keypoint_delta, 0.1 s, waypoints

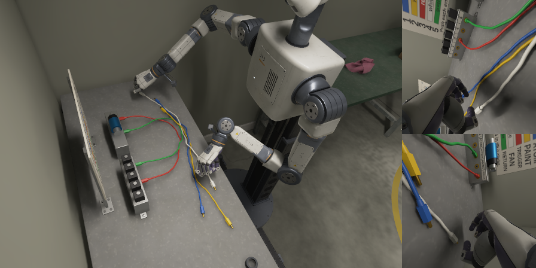R -240 983 1121, -47 80 37, -62 0 -79, 13, tips 17 27 107, 18 67 108, 6 43 74, -10 41 66, -21 39 59. L 127 981 606, 26 84 -48, 88 0 48, 13, tips 18 -27 107, 18 -67 108, 6 -44 74, -10 -40 66, -22 -39 59. Base. Camera 1026, 7 76 64, 100 -9 0

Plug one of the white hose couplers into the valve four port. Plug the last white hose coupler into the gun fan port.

R500514502505498509497498504t500500500i500500500m500500500r500500500l500500500 L505519501513496505508496496t500500500i500500500m501500499r500500500l501500500 B500500500
